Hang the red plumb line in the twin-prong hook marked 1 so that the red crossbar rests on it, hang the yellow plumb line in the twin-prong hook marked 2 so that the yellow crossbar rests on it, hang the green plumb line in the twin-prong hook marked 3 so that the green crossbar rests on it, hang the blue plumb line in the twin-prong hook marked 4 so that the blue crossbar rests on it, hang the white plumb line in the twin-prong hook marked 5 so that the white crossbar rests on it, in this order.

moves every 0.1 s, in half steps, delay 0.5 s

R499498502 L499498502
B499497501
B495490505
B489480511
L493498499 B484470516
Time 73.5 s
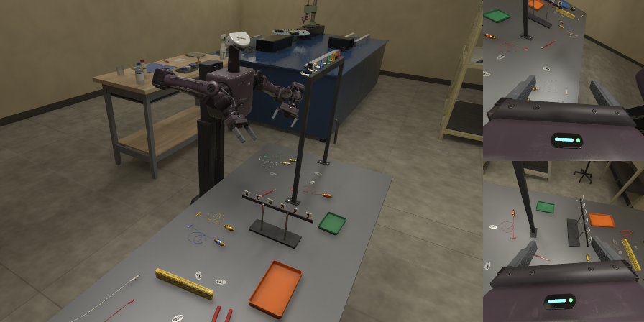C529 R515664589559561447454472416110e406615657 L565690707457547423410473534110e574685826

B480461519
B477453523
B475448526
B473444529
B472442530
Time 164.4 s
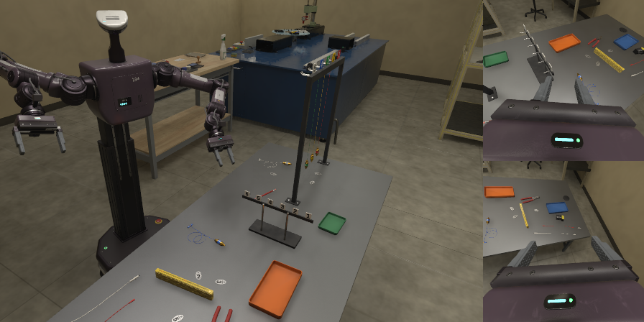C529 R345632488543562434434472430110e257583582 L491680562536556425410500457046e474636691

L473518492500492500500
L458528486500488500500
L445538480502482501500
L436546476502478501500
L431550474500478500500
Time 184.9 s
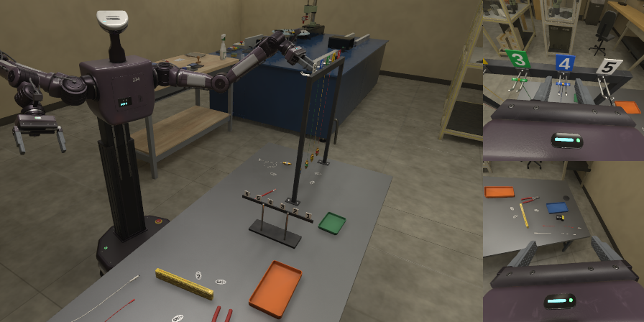C529 R345632488543561434434472431110e257584582 L584589626577544455449500414046e478619666

hold
hold
hold
hold
hold
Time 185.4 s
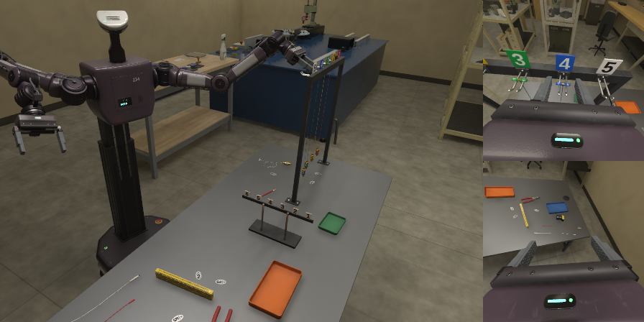C529 R345632488543561434434472431110e257584582 L584589626577544455449500414046e478619666

hold
hold
hold
hold
hold
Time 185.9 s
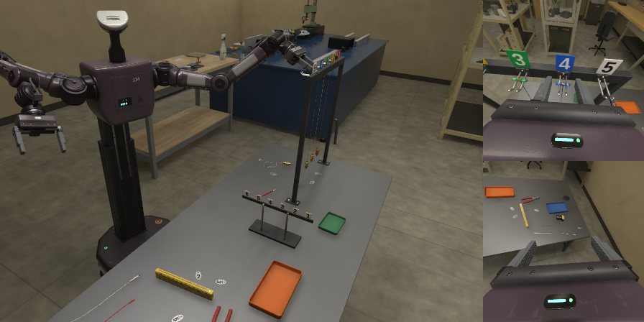C529 R345632488543561434434472431110e257584582 L584589626577544455449500414046e478619666

hold
hold
hold
hold
hold
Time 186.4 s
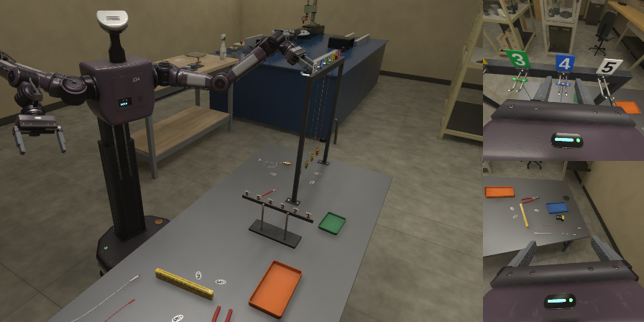C529 R345632488543561434434472431110e257584582 L584589626577544455449500414046e478619666

hold
L497498503500500500497
L495498502
L491496505
L483496510
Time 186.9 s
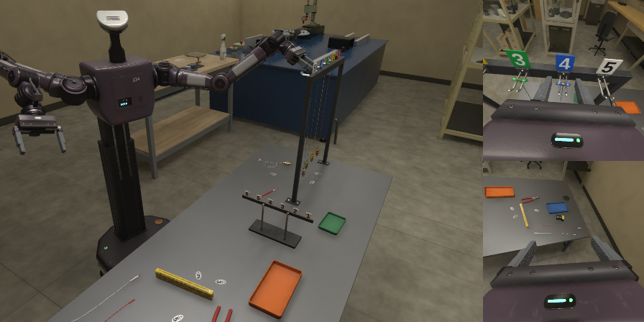C529 R345632488543561434434472431110e257584582 L584589626577544455449500414046e478619666

L471496516
L455496524
L444494532
L438502541
L438512542e484526452
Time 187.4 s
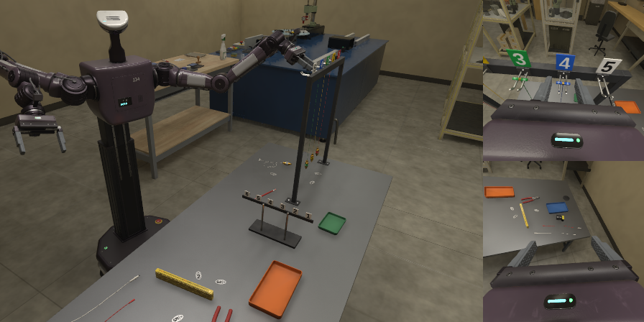C529 R345632488543562434434472431110e257584582 L583588627577544455450500414043e478620666

L444530543502498501500e478530436
L452550544503496503500e472532431
L460568546502494505500e466544439
L465582546502494505500e465550452
L469588545502494505500e464554467
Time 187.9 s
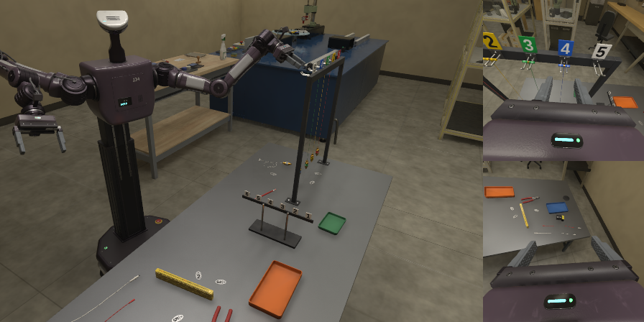C529 R345632488543561434434472431110e257584582 L569589635578543455450500414043e475628659

L470590548503494503500e465554476
L470590548503494503500e467550481
L471590546502494505500e468544484
L472590544502494505500e467546490
L471590546502494505500e464548493
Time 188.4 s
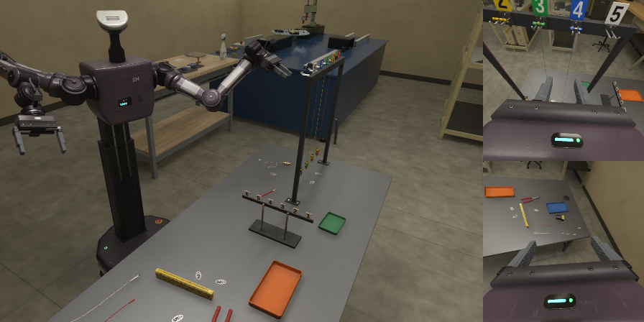C529 R345632488543562434434472430110e257583582 L558608647579546459454500411043e466639643

L470588548503494503500
L470588548503494503500
L471590546500494504500
L471590546500494504500
L471590546503494503500
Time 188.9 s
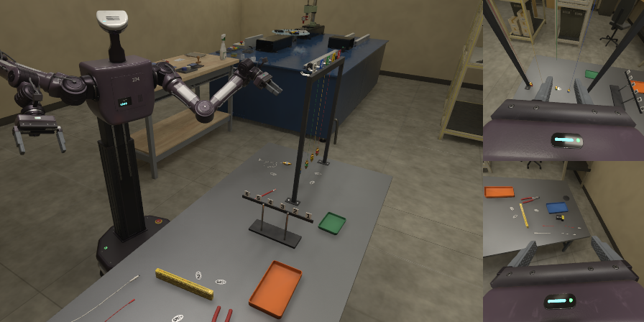C529 R345632488543562434434472431110e257584582 L551631658579549464458500409043e459649639

L471588546503494503500
L470588548500496504500
L470590548500494504500e444566552
L471590546501494503500e421586579
L471590546501494503500e409578587
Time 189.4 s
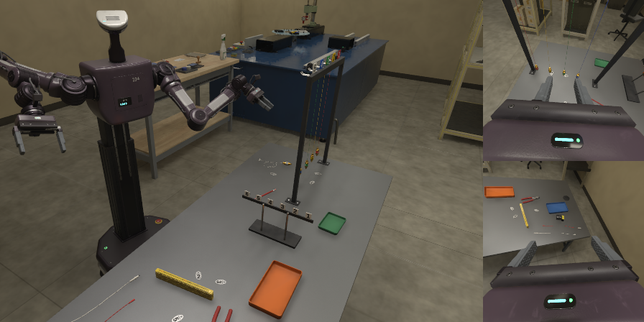C529 R345632488543562434434472430110e257584582 L543658671579553470464500407043e448663640

L471588546501494503500e407560586
L471590546501494503500e406544583
L472590544501494503500e410532580
L472590543501494503500e418520577
L479588539501496503500e428508575
